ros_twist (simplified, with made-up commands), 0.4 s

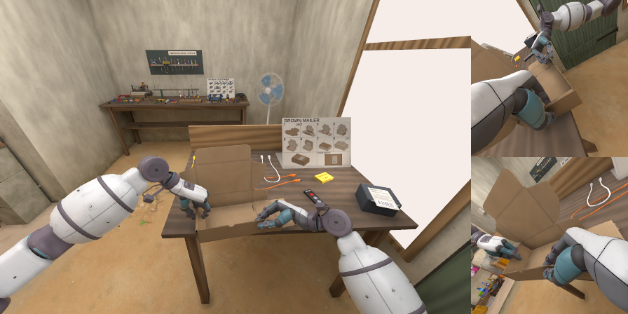R 638 -93 876, -22 90 -37, 97 18 -15, 0, tips 21 44 153, 31 61 153, 5 64 154. L 669 148 876, 0 0 -100, -16 99 0, 3, tips 22 -44 152, 23 -81 154, 9 -54 82. Base. Head 0 31. Camera 226 0 1413, 85 0 -52, 0 -100 0

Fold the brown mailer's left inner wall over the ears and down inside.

right_twist: {linear: {x: 0.000, y: 0.000, z: 0.000}, angular: {x: 0.00, y: 0.00, z: 0.00}}
right_gripper: {position: 0.000}
right_thumb: {thumb_x: 0.000, thumb_y: 0.000, thumb_z: 0.000}
right_index: {index_x: 0.000, index_y: 0.000, index_z: 0.000}
right_middle: {middle_x: 0.000, middle_y: 0.000, middle_z: 0.000}
left_twist: {linear: {x: 0.000, y: 0.000, z: 0.000}, angular: {x: 0.00, y: 0.00, z: 0.00}}
left_gripper: {position: 0.000}
left_thumb: {thumb_x: 0.005, thumb_y: -0.054, thumb_z: -0.018}
left_index: {index_x: 0.007, index_y: 0.051, index_z: -0.017}
left_middle: {middle_x: 0.000, middle_y: -0.002, middle_z: -0.002}
cmd_vel: {linear: {x: 0.000, y: 0.000}, angular: {z: 0.000}}
head: {pan: 0.00, tilt: 0.00}
